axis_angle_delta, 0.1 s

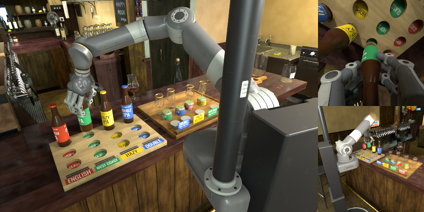R 563 508 185, 19 20 -96, -75 66 -1, 51, tips 0 -38 175, 30 22 178, 0 36 178, -30 21 178. Base. Camera -376 403 622, 85 -25 -46, -29 -95 -4

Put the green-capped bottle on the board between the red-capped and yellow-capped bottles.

position: -0.2 0.0 -2.3; rotation: 0.58 0.73 0.36 0.7; gripper: 3.7; thumb: 0.0 2.7 -0.8; index: 0.0 -1.5 -0.5; middle: 0.0 -1.6 -0.3; ring: 0.0 -1.3 -0.4
base: 0.0 0.0 0.0
